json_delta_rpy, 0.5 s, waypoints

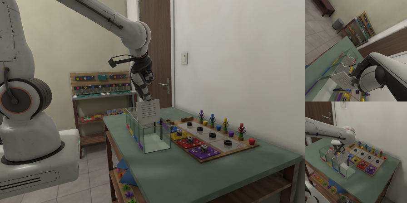R 490 104 227, 37 3 -93, 4 100 5, 0, tips 21 56 177, 33 75 179, 8 76 178, -14 61 80, -31 59 73. Base. Camera 229 -618 353, 37 91 -19, 92 -38 -4

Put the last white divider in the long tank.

{"arm": {"position": {"x": 8.0, "y": -0.4, "z": -35.1}, "rotation": {"roll": 0.1, "pitch": 2.6, "yaw": 0.0}, "thumb": {"thumb_x": 1.2, "thumb_y": 11.0, "thumb_z": -3.3}, "index": {"index_x": -0.6, "index_y": -5.3, "index_z": -1.8}, "middle": {"middle_x": 0.1, "middle_y": -5.9, "middle_z": -2.9}, "ring": {"ring_x": -0.2, "ring_y": 0.4, "ring_z": -0.4}, "little": {"little_x": 0.8, "little_y": -0.5, "little_z": 0.3}}}
